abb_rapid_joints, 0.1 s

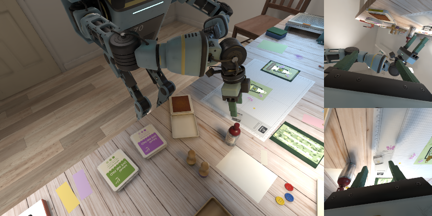R joints 119 8 -87 54 77 -74 29, 705 -46 811, 28 9 -96, -33 95 -1, 60. L joints 73 49 -64 127 -150 8 -154, 463 18 886, 41 -91 0, 91 41 1, 110. Torso joints 309. Camera 868 -485 1285, -55 39 -74, 65 75 -9
T_ROB_R: MoveAbsJ [118.9,7.5,-87.4,53.9,76.7,-74.0,28.5], vmax, fine, tool0;
T_ROB_R: g_MoveTo 59.7;
T_ROB_L: MoveAbsJ [73.3,48.8,-64.1,127.4,-150.2,7.8,-154.0], vmax, fine, tool0;
T_ROB_L: g_MoveTo 109.7;
Set_torso [309.3];

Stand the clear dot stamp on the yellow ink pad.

T_ROB_R: MoveAbsJ [117.4,5.6,-87.4,50.2,75.8,-71.5,24.5], vmax, fine, tool0;
T_ROB_L: MoveAbsJ [73.3,48.8,-64.1,127.3,-150.2,7.7,-154.0], vmax, fine, tool0;
